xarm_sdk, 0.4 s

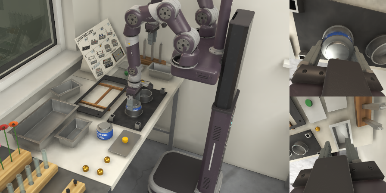R 399 -260 1020, 0 1 -100, -11 -99 -1, 40. L 311 196 846, 0 0 -100, 0 -100 0, 79. Base. Camera -277 1519 1861, 31 -77 -55, -92 -39 4
right.set_servo_cartesian([399.0, -260.1, 1019.5, -179.5, 0.3, -6.0])
right.set_gripper_position(360)
left.set_servo_cartesian([311.4, 195.6, 845.7, 179.9, -0.2, 0.2])
left.set_gripper_position(713)
base.move(0.0, 0.0, 0.0)

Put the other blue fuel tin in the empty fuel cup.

right.set_servo_cartesian([399.1, -260.0, 1019.5, -179.6, 0.4, -6.0])
left.set_servo_cartesian([311.6, 196.5, 844.9, 180.0, -0.2, 0.1])
left.set_gripper_position(849)
base.move(-0.2, 0.0, 0.0)
